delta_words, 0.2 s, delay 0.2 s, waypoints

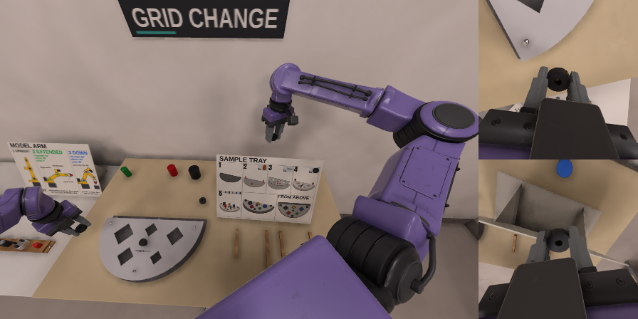R 129 405 473, 0 100 0, 89 0 45, 31. L -590 616 205, 0 100 0, -50 0 -87, 31. Base. Camera 733, 0 75 66, 100 0 0

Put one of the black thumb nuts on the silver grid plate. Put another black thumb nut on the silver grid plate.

R left 16 near 12 ccw 26 close 10 L right 16 down 4 away 12 ccw 23 close 30 B501500501
